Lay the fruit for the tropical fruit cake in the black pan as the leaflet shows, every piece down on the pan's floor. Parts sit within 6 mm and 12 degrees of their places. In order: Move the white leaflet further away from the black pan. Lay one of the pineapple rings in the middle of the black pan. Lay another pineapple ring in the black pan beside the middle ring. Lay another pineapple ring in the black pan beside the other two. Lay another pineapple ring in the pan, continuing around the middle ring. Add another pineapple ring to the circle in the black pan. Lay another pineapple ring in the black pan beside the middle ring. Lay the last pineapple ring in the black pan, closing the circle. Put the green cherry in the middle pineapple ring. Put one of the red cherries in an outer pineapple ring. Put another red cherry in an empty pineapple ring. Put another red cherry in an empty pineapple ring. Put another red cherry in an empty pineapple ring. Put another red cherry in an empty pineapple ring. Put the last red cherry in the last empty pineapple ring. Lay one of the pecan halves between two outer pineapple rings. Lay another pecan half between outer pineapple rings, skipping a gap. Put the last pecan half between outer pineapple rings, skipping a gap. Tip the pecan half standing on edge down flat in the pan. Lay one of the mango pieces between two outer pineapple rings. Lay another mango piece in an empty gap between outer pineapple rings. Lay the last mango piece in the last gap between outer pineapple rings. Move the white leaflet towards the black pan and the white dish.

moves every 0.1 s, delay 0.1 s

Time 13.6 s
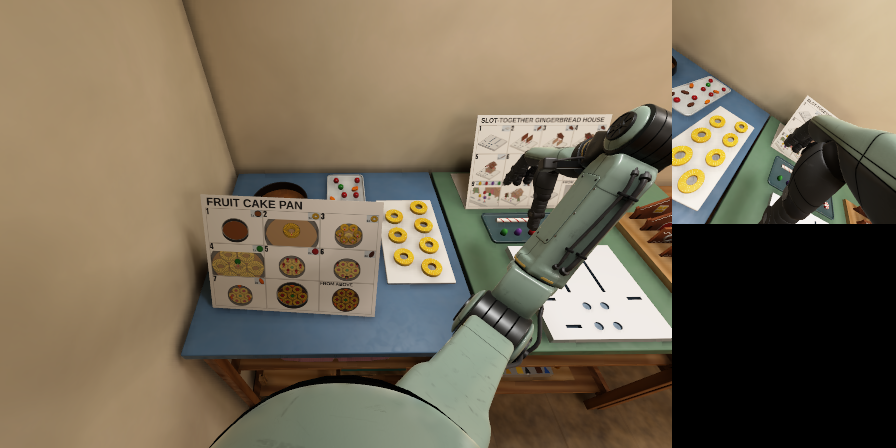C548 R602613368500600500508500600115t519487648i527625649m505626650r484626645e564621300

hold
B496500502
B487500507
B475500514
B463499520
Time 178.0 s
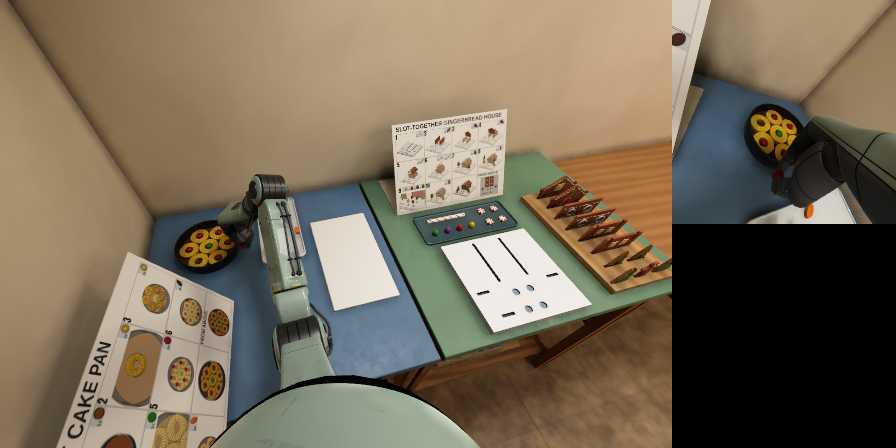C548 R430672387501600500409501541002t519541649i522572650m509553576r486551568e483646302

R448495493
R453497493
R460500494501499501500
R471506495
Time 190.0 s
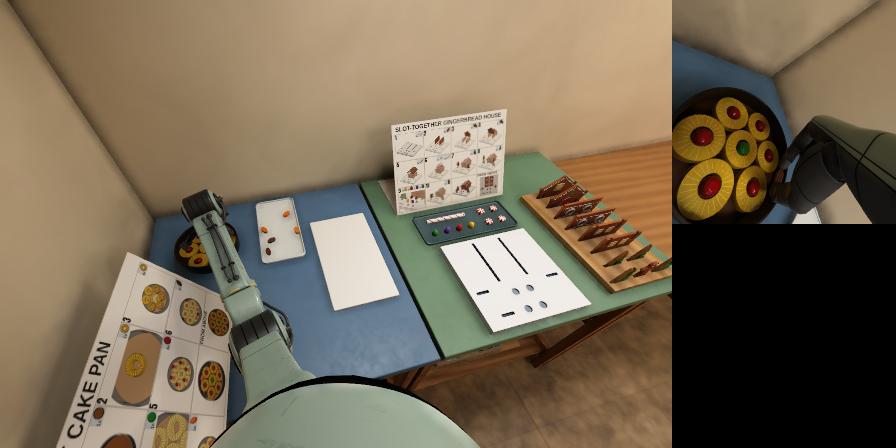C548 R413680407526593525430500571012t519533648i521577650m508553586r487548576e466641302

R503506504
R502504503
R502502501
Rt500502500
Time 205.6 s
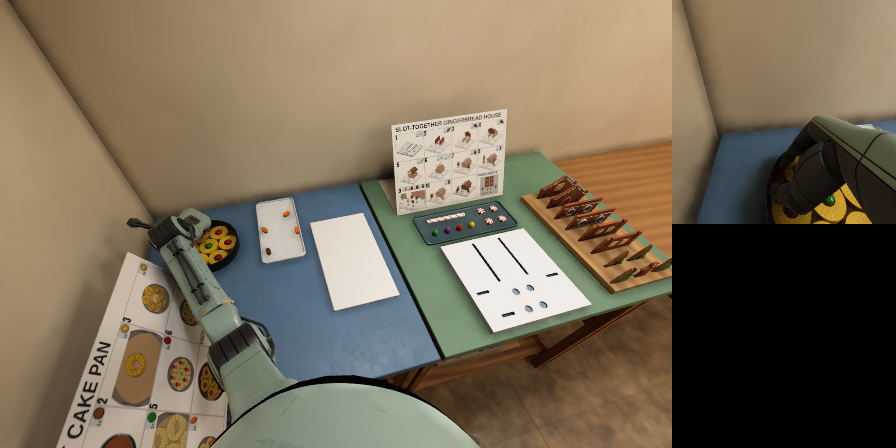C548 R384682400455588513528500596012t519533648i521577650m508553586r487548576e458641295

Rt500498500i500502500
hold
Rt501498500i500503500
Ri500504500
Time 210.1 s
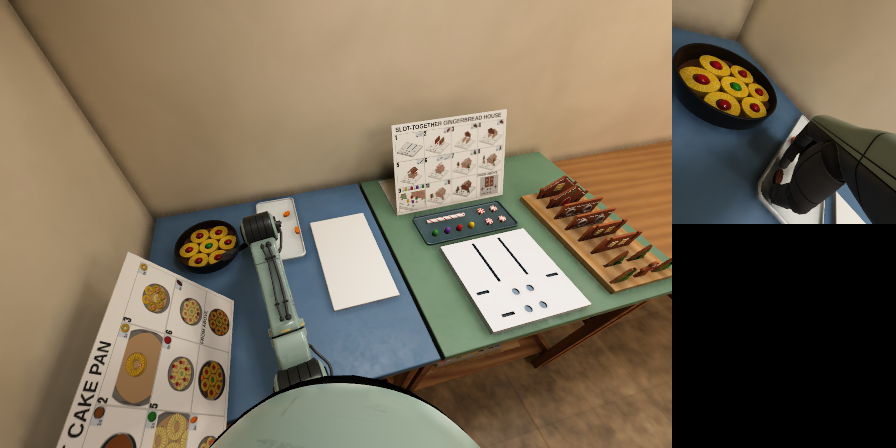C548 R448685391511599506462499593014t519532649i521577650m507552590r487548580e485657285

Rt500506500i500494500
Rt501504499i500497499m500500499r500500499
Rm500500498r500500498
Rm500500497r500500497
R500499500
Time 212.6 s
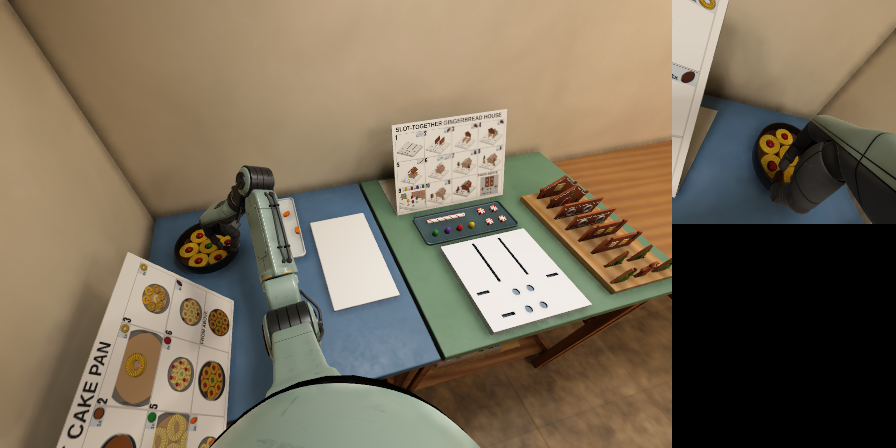C548 R421670382497599489403500526012t519533649i521575650m508553586r487549576e479640308

R482500495495483500500
R482501496496484500500
R484502496496485500500
R486503496496487500500
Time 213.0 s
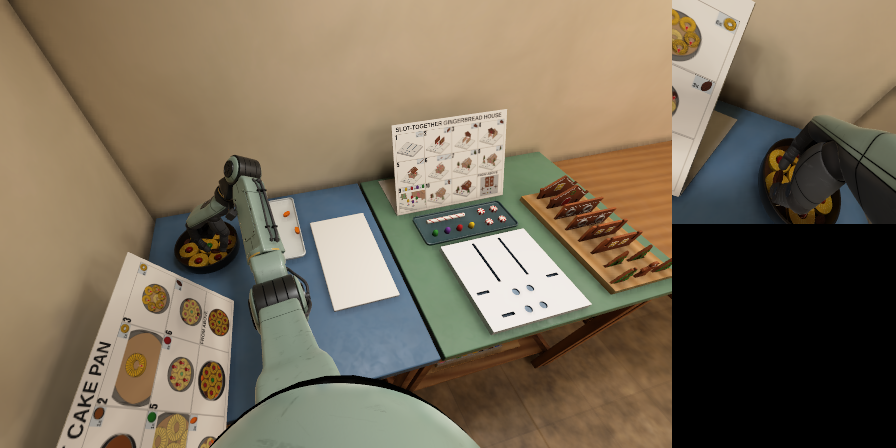C548 R413670380500598482400500499012t519533649i521575650m508553586r487549576e473630316

R488503497497489500500
R490505498498490500500
R491506498499492500500
R493507499499495500500
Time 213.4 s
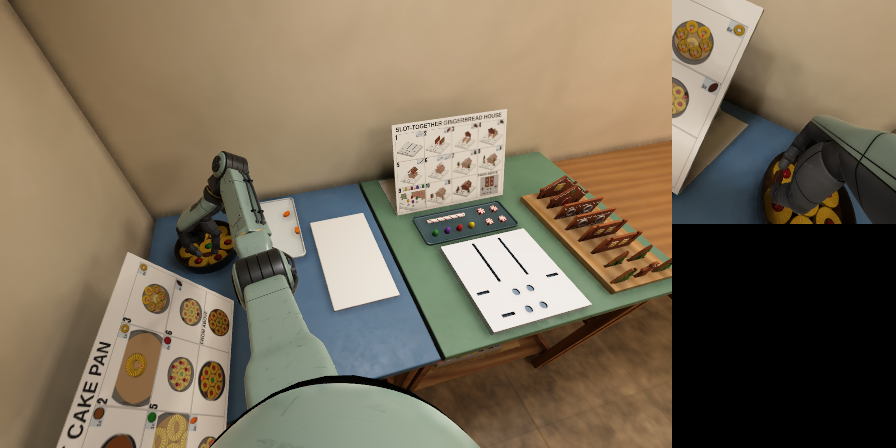C548 R408672378505597477402500481012t519533649i521575650m508553586r487549576e467618323

R496508499499497500500
R499505500
Rt501503500
hold
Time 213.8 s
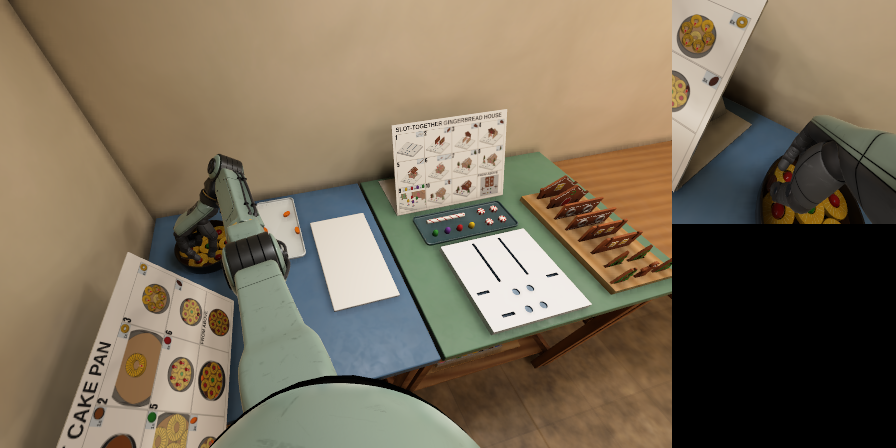C548 R406675378506597476403500475009t519535648i521574650m508553586r487549576e465612326

Rt501500500m500500504r500499504
Rt500503500i500497500
Rt500504500
Ri500496500
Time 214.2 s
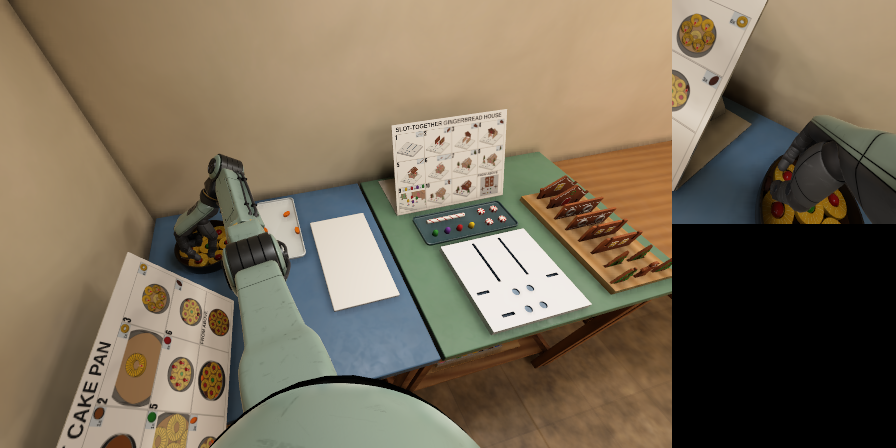C548 R406675378506597476403500475007t520536648i521573650m508552588r487549578e465612326

Rt500504500i500496500
Rt500504500i500496500
Rt500504500i501496500
Rt500504500i501496500
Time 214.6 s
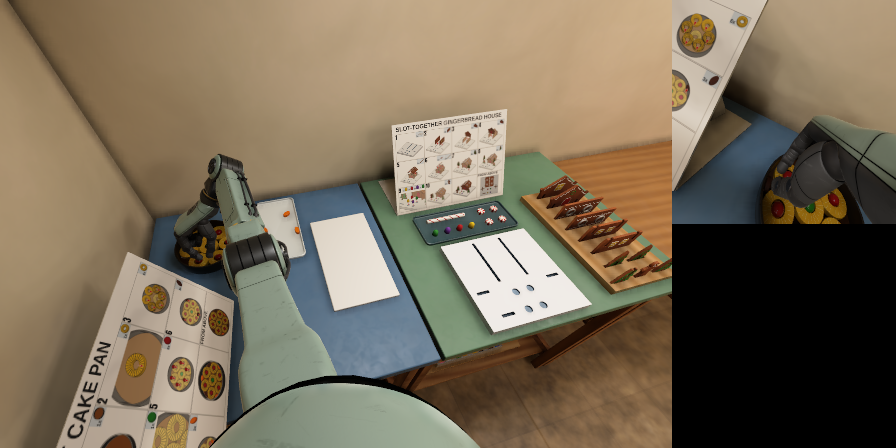C548 R406675378506597476403500475000t520541648i522568650m508553590r487548580e465612326

Rt500504500i501496500
R500500500501501500500t500497500i499506500
R501498500501505500500t500492500i498511500
R503497501502509500500t500489500i498513500
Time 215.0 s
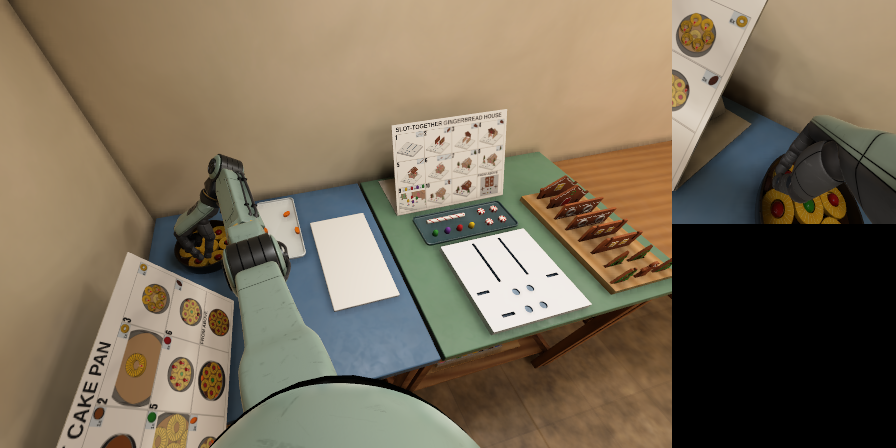C548 R406675378506597477403500476000t520545648i522565650m508553590r487548580e465613325

R505496502503512500500t500488500i499512500
R505495501503515500500t500491500i499509500
R505495501504517500500t500494500i499506500
R504496502504517499500
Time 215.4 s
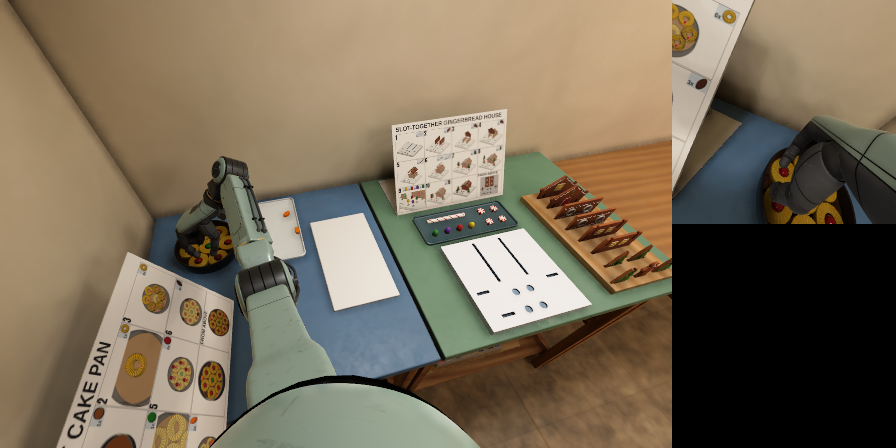C548 R407673379502598480400501494015t520532648i521580650m508553590r487548580e469626318

R504496502504517499500
R504496502504517499500
R505497501504517499500
R504497502504518498500
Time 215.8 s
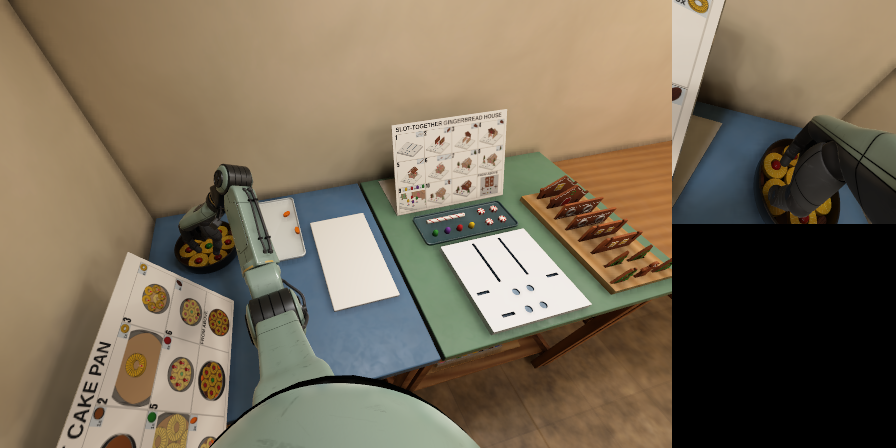C548 R409671380499599486402502521019t519529648i520583650m508553590r487548580e473637310

R504498502503518498500
R504498502503517498500
R504498502503517497500
R504498502503517497500
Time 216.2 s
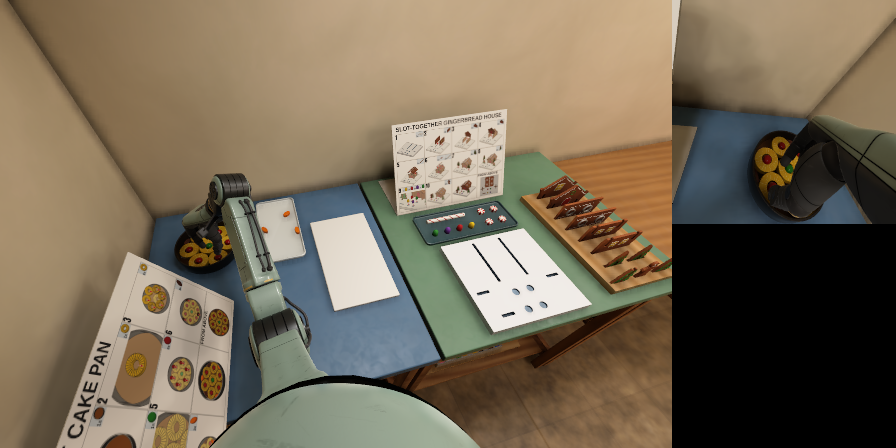C548 R411670381498600492412502547019t519529648i520583650m508553590r487548580e474643303

R504498502503517497500
R504498502503517496500
R503498503503517496500
R503500503503517496500
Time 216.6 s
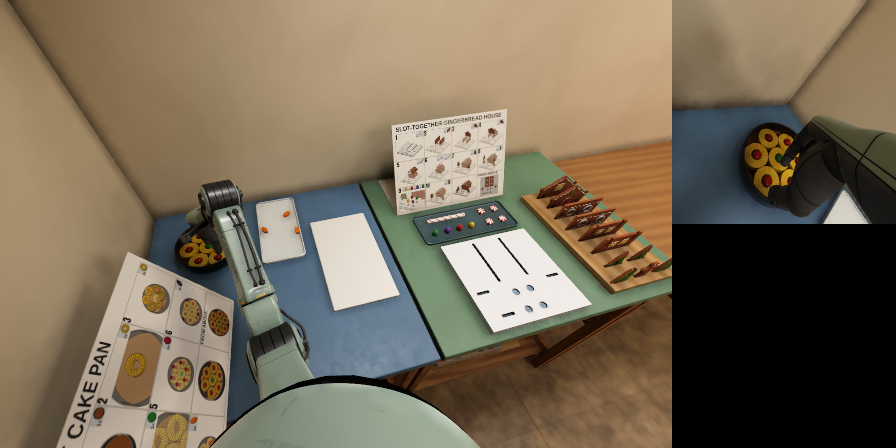C548 R413669382501600496428504569019t519529648i520583650m508553590r487548580e473647298

R503500502503517496500
R504499502502518496500
R504500502501518496500
R503500503502517495500
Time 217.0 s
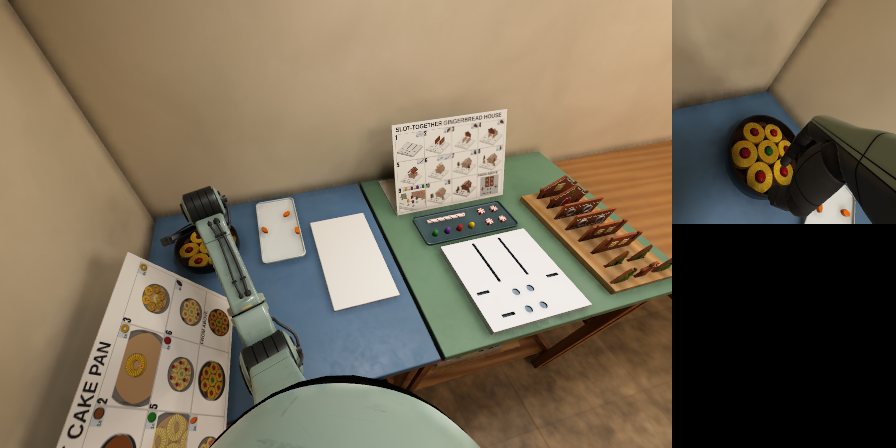C548 R415669384506600499449504586019t519529648i520583650m508553590r487548580e470648294

R503500503502517495500
R503500503501517495500
R503501503500517495500
R504502504500517496500
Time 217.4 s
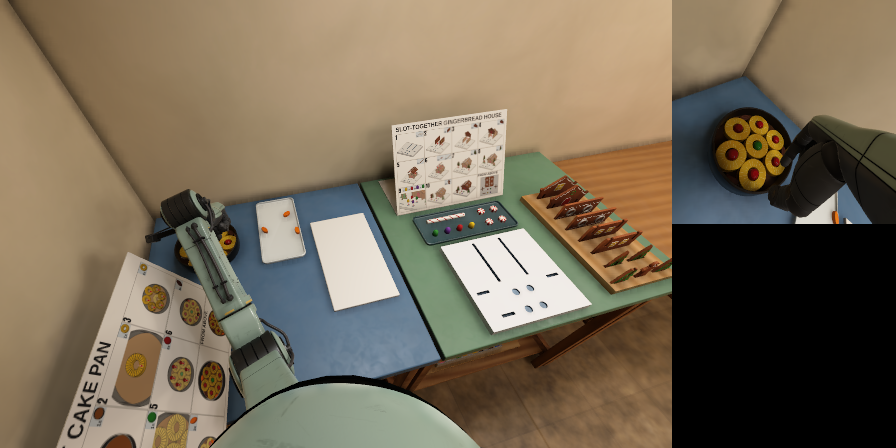C548 R417669385512599498475505597019t519529648i520583650m508553590r487548580e466646294

R504502503500517496500
R503501503500517495500
R503502504499518495500
R504502504499518495500
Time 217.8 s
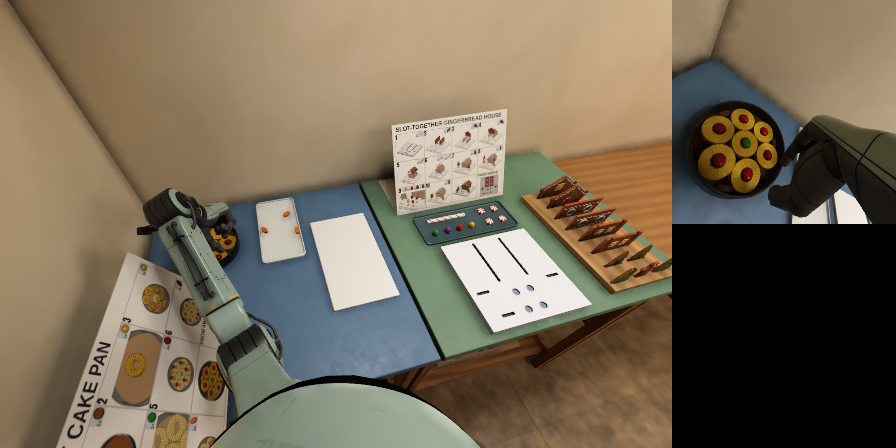C548 R419670386517598494498506600019t519529648i520583650m508553590r487548580e461642296

R504503504499517496500
R504503504499517496500
R504503504498517496500
R504503504498517496500
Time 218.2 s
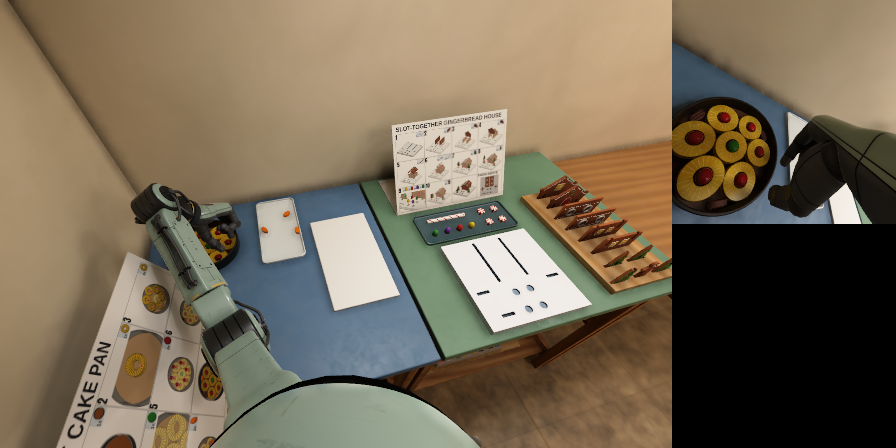C548 R421671388521597486529507595019t519529648i520583650m508553590r487548580e455636301

R504504504498517496500
R504504504498517497500
R504503504498515497500
R504503503498513498500
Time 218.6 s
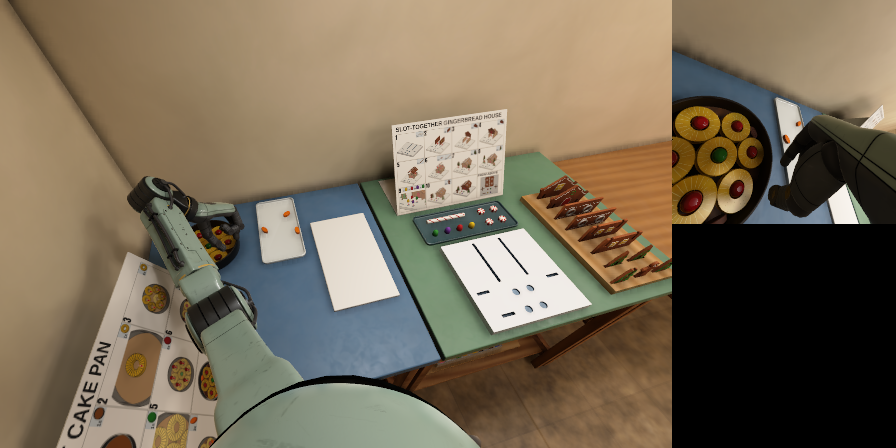C548 R422673389521595478551508586019t519529648i520583650m508553590r487548580e450625307

R503503502498510498500
R502502502499506499500
R501500501500503500500
hold
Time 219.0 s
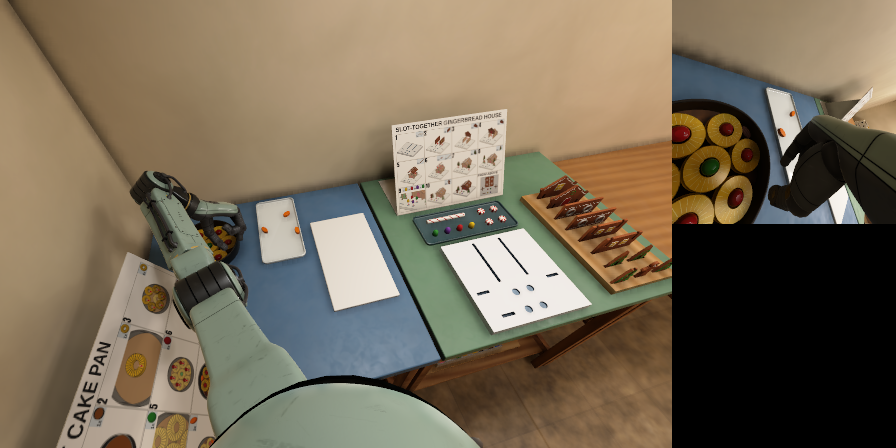C548 R424674390520594471567509574019t519529648i520583650m508553590r487548580e447616313

hold
hold
hold
R497499497500496502500
R493498493501493505500
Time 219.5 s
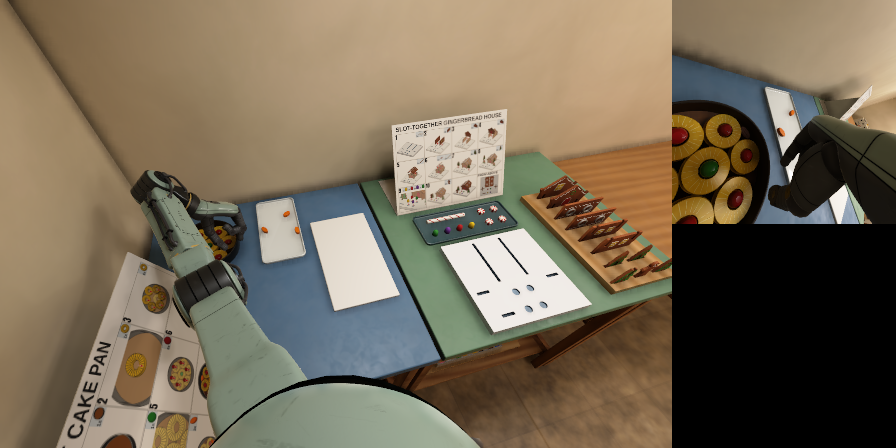C548 R424674390519594471567509573019t519529648i520583650m508553590r487548580e447616313

R491498488501490507500
R490498486501487509500
R489498485500486510500
R488497485499486511500
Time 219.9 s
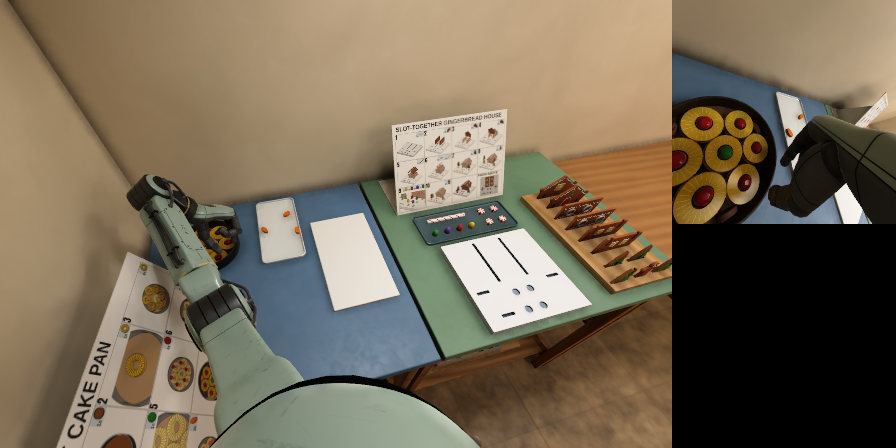C548 R421673387515596475557513581019t519529648i520583650m508553590r487548580e451628306

R487497485499486511500
R487498485498485511500
R487499486498486510500
R489500488498489509500
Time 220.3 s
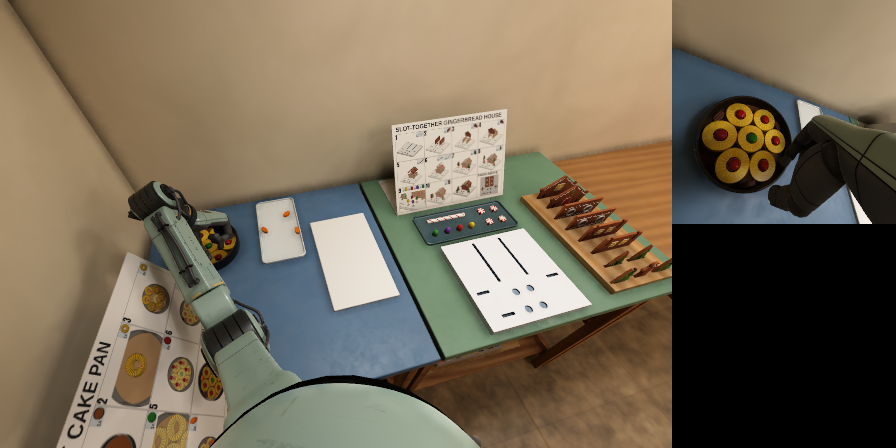C548 R414672380504597476534521592019t519529648i520583650m508553590r487548580e456638299

R492503490497492507500
R495506494497494505500
R497505497
R499501499500499501500
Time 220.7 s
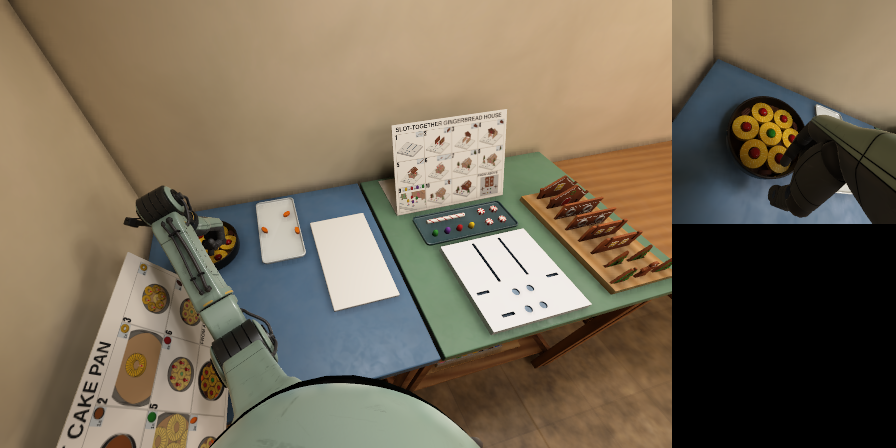C548 R409673375497596473515527595019t519529648i520583650m508553590r487548580e459641297

hold
hold
hold
R499506501
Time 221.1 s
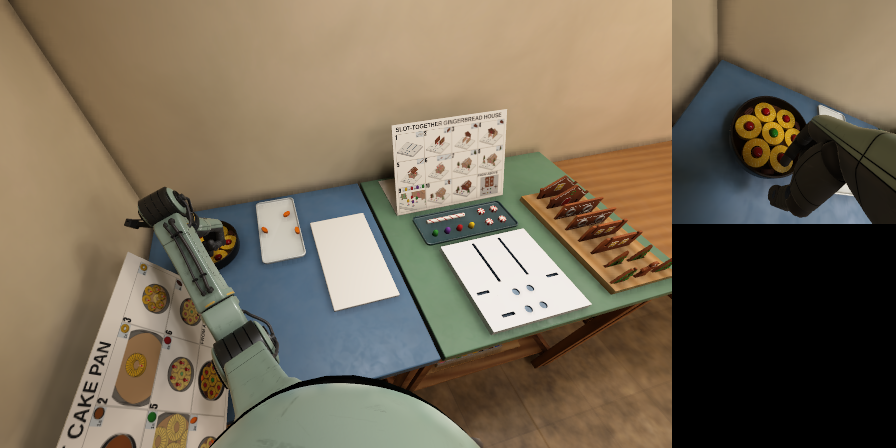C548 R409674374496596473514527595019t519529648i520583650m508553590r487548580e460642296

R498511500
R499512499
R500511500
R501510500
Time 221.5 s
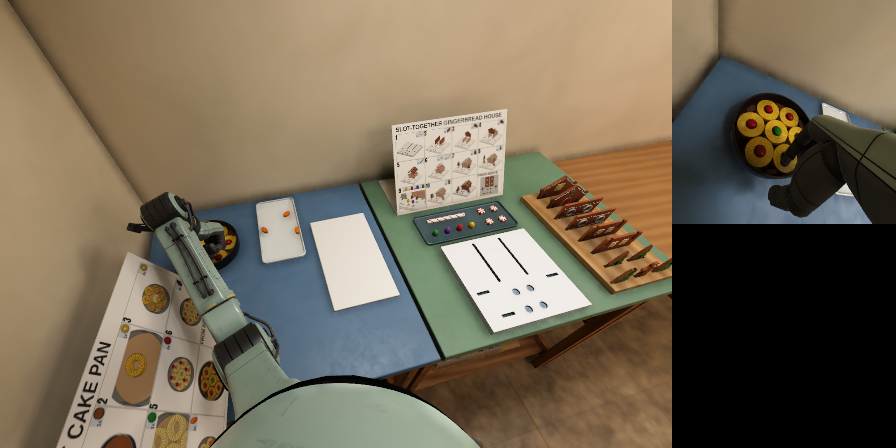C548 R409678374496596473514527595019t519529648i520583650m508553590r487548580e460642296

R501507500
R501504503
R502501505
R503500505
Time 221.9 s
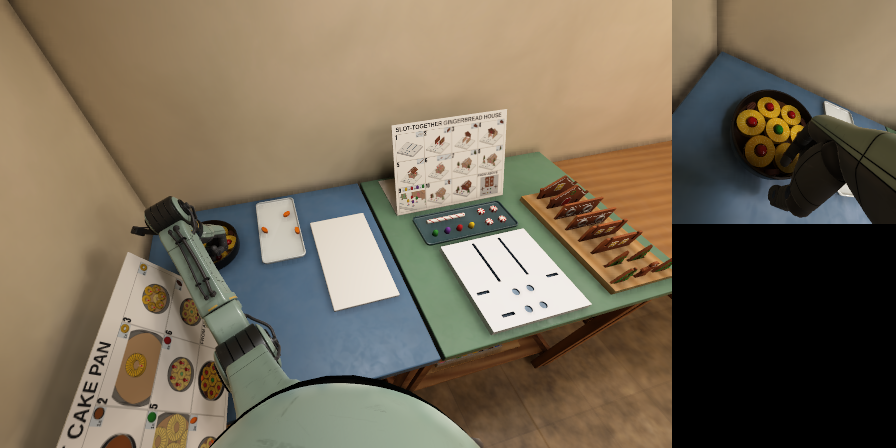C548 R409681375496596473514527595019t519529648i520583650m508553590r487548580e461643295

R503500504
R502500503
R501500502
R501499501
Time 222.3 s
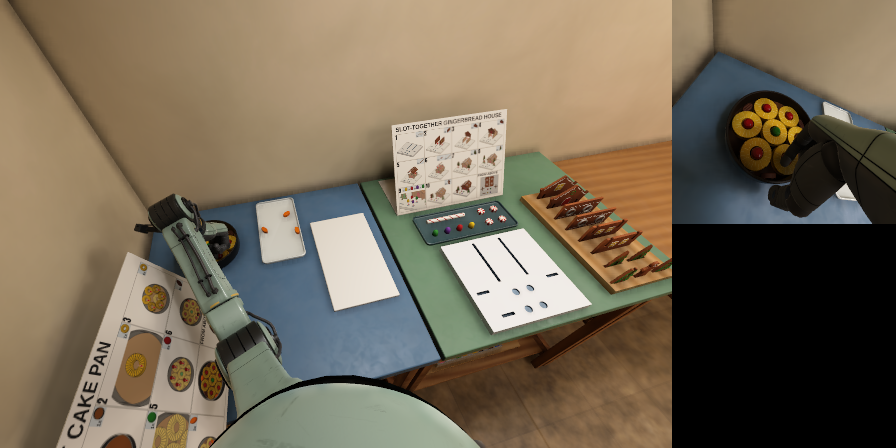C548 R410681377496596473514527595019t519529648i520582650m508553590r487548580e461642296

R499499500
R493499496
R486499493
R481500492
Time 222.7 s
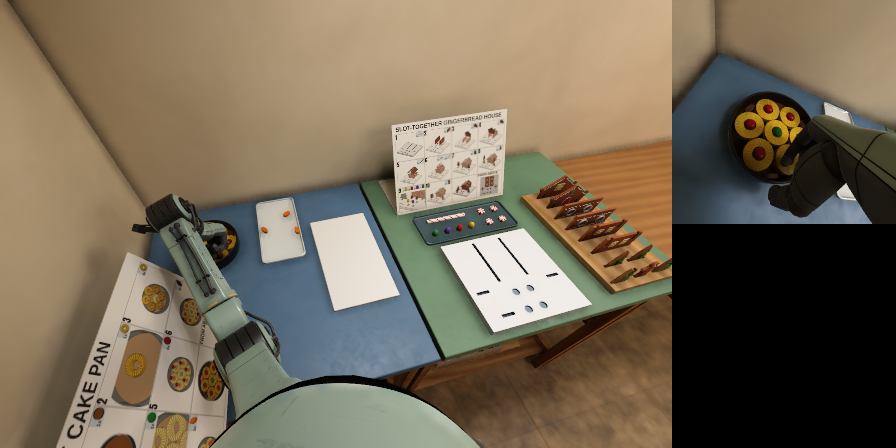C548 R408680376496596473514527595019t519529648i520583650m508553590r487548580e460642296

R480501493
R485500497
R491500501
R495500502
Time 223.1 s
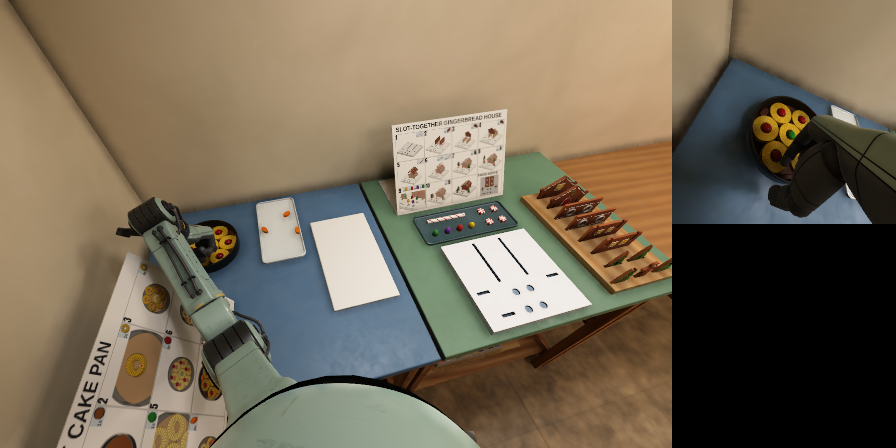C548 R401681374496596473514527595019t520529648i520583650m508553590r487548580e456640296

R496500502
hold
R499499500
R502494500
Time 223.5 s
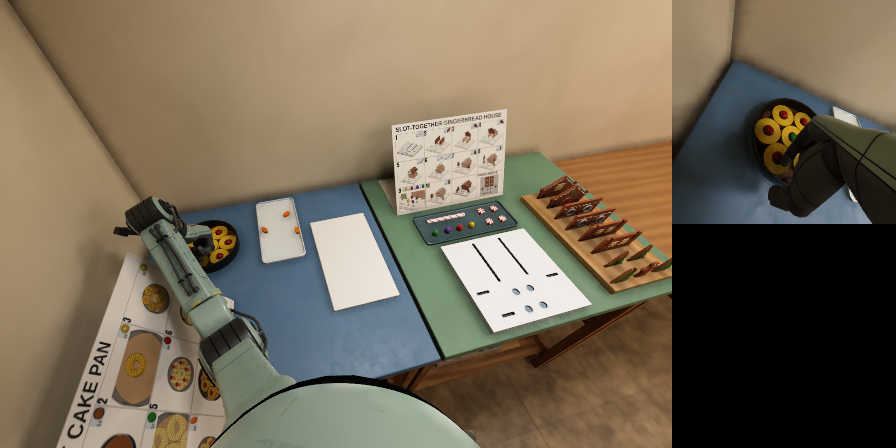C548 R399681375496596473514527595019t519529648i520583650m508553590r487548580e455639297

R505489501
R506485506
R505484511
R503490508
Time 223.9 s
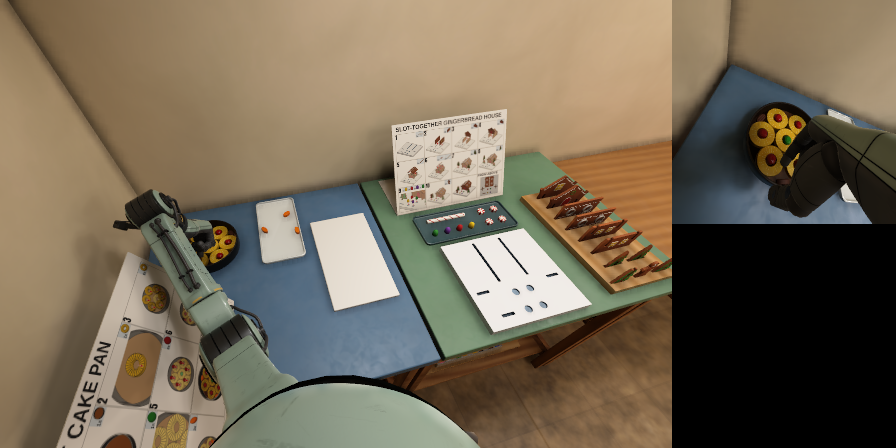C548 R401675376496596473514527595019t519529648i520583650m508553590r487548580e455638298

hold
R500500500
hold
hold
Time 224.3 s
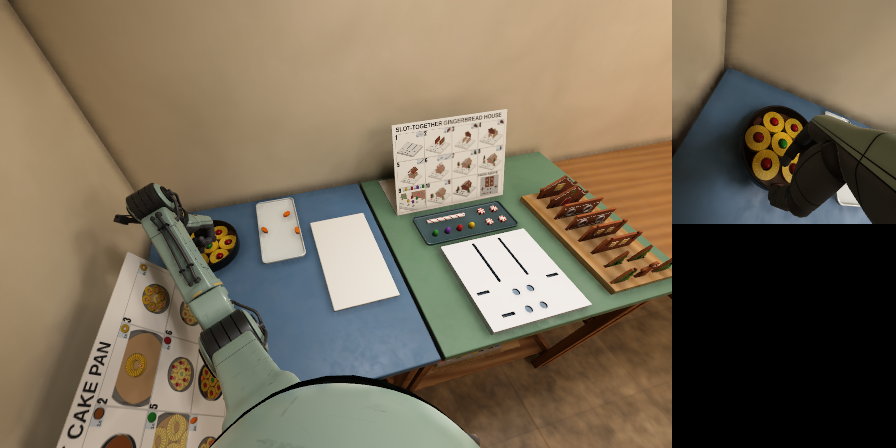C548 R401674378496596473514527595019t519529648i520583650m508553590r487548580e455636300

R506500491
R511501483
R511502482
R509503486
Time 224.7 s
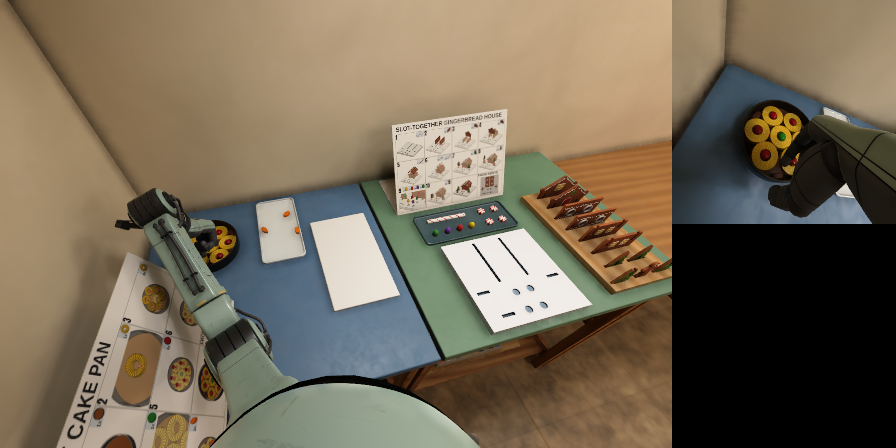C548 R404674373496596473514527595019t520529648i520583650m508553590r487548580e457640297

R505507492499500500500
R501511496
R499511499
R500509500
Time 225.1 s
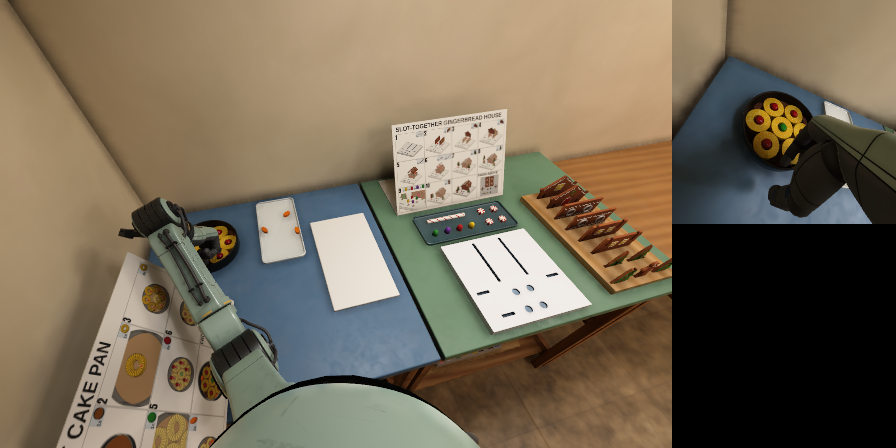C548 R406678370496596473514528595019t520529648i520583650m508553590r487548580e459644293

R501506500
R500504501
R499503502
R499501504
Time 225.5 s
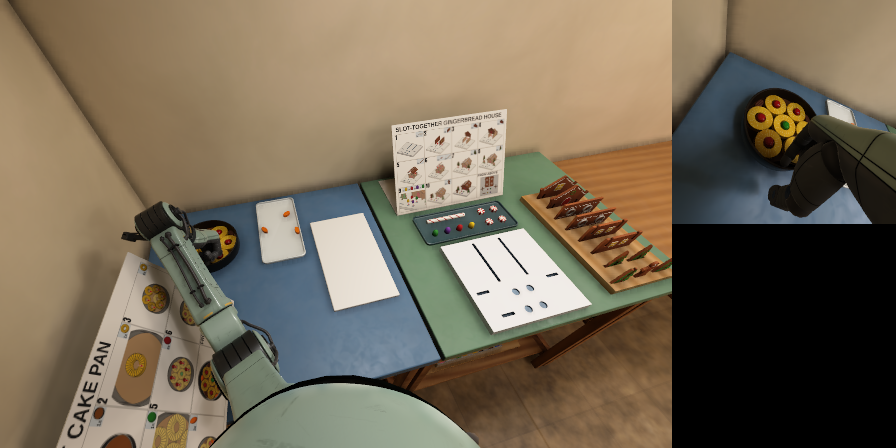C548 R406680370496596473514528595019t520529648i520582650m508553590r487548580e460644293

R500501504
R500501504i499502500
R499502504
R499502504
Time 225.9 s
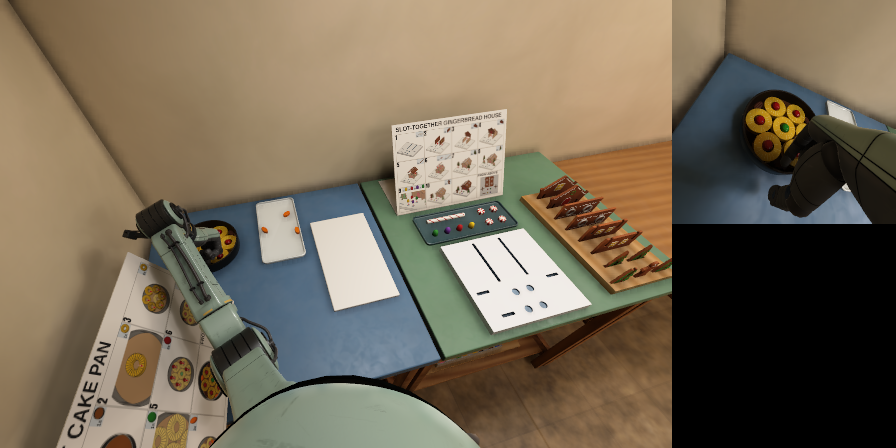C548 R406680372496596473514528595019t519529648i520582650m508553590r487548580e459643294

R499502502i500502500
R500502501
hold
R500499499
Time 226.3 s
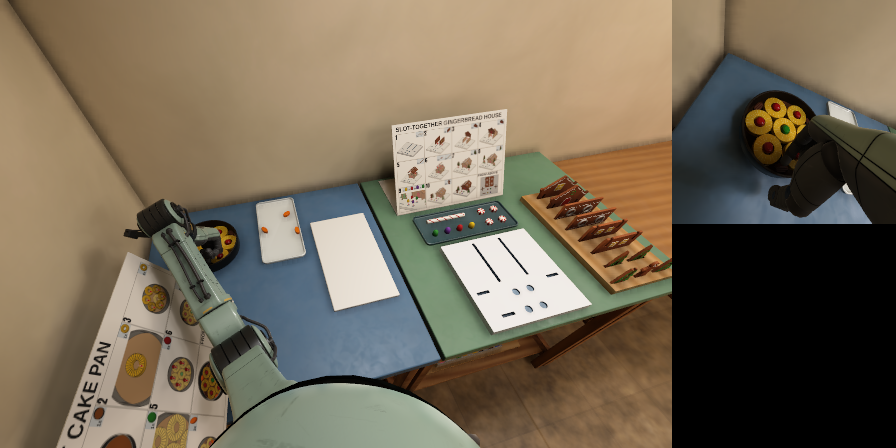C548 R405681373496596473514528595020t519529648i520584650m508553590r487548580e459643295

R501493500i500499500
R502487502
R507483508
R513483514
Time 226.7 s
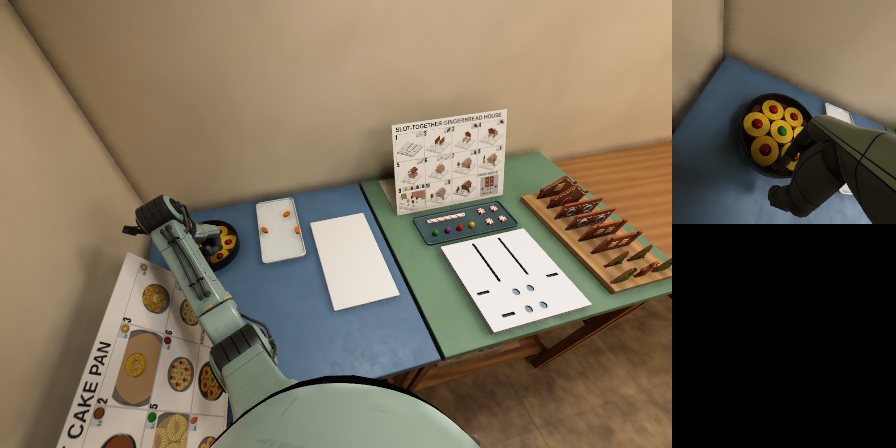C548 R406677374496596473514528595020t519529648i520583650m508553590r487548580e459642295

R518488520
R519493522
R513497514
hold
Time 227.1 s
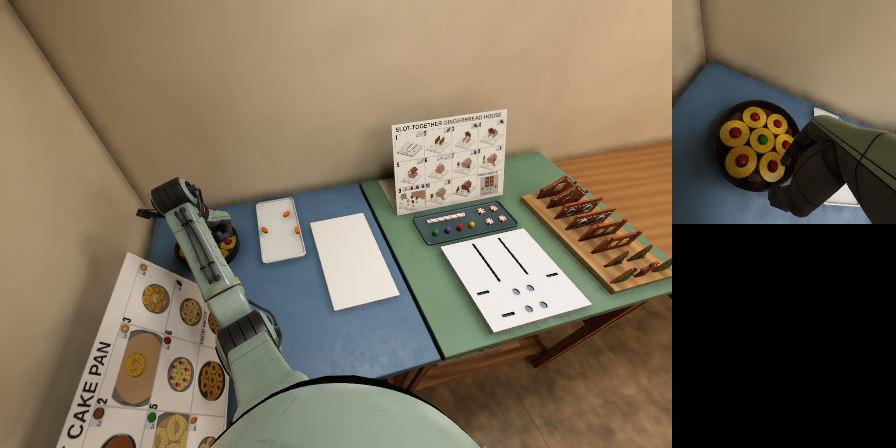C548 R414673382496596472514528595020t519529648i520583650m508553590r487548580e461639300

R500500500
hold
hold
hold
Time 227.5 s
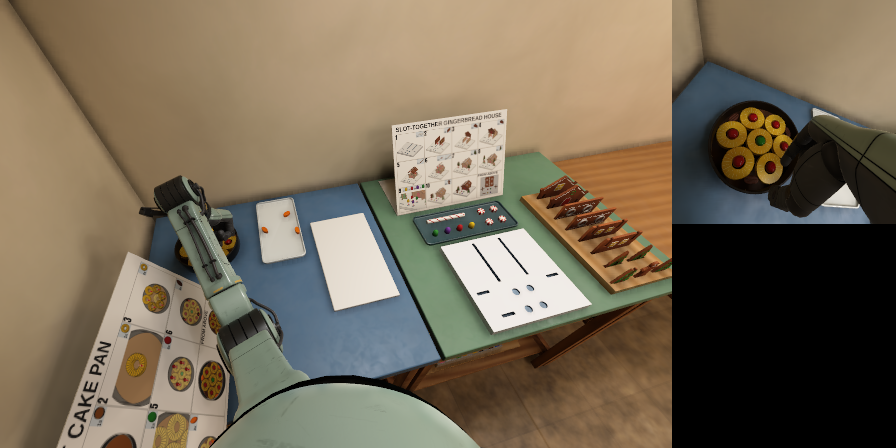C548 R414673382496596473514528595020t519529648i520583650m508553590r487548580e461639301

R500504503495502501500
R500507506490504502500
R500508509488504502500
R500509508488504502500
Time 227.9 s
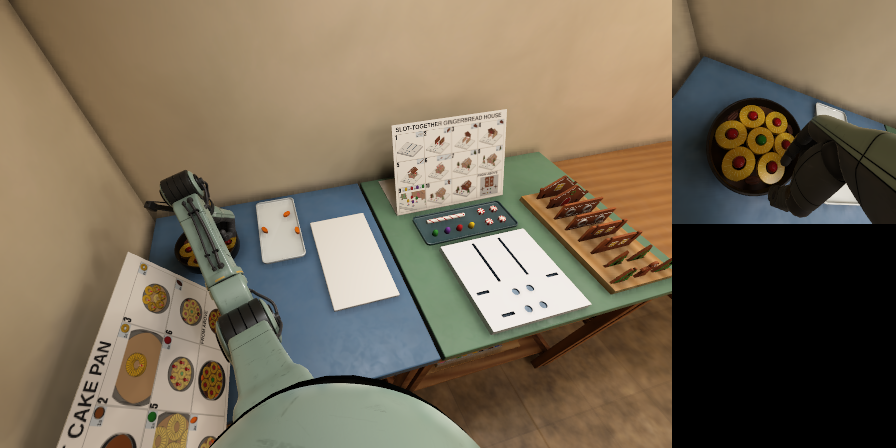C548 R414675383493593463517537591020t519529648i520583650m508553590r487548580e461636305

R501508504
R500507501499501501500
R500506499
R500506499500500500500
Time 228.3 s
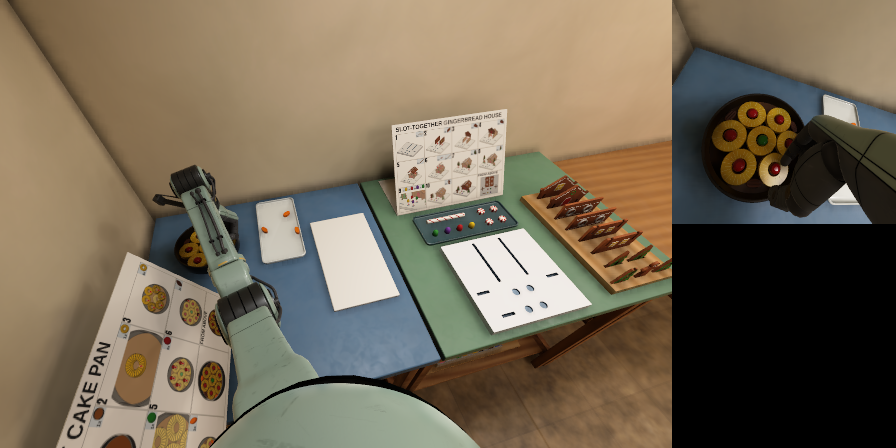C548 R413678385490589456519545587020t519529648i520583650m508553590r487548580e461630310

R499504498
R498501496
R498500495
R498500495
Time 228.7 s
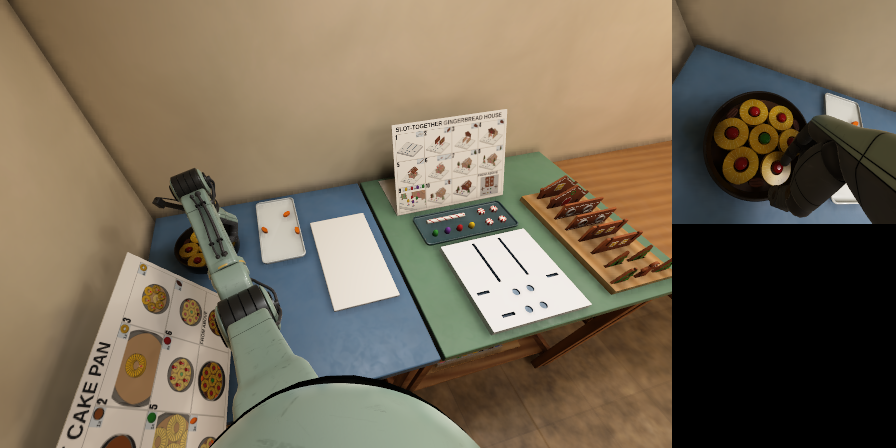C548 R413680383490589455519546587020t519529648i520583650m508553590r487548580e461631309

R498500496
R499500498
R499500499
R500499500
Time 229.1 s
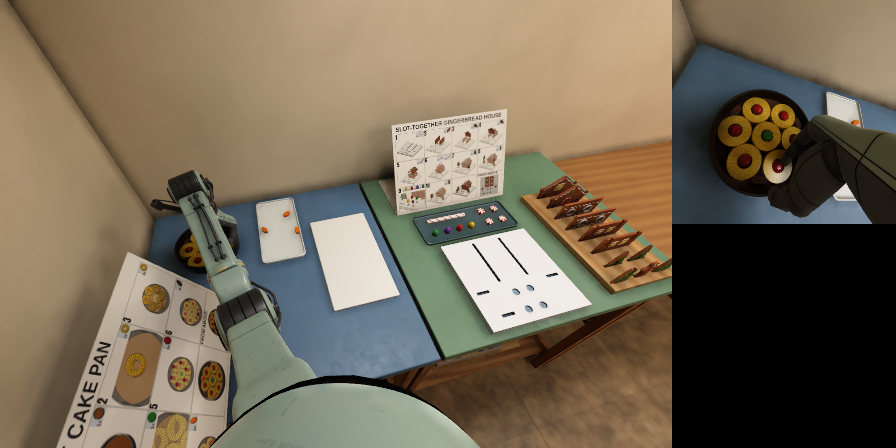C548 R412680382490589456519545587020t519529648i520583650m508553590r487548580e460632308

R500493501
R497488502
R483491501
R468496498
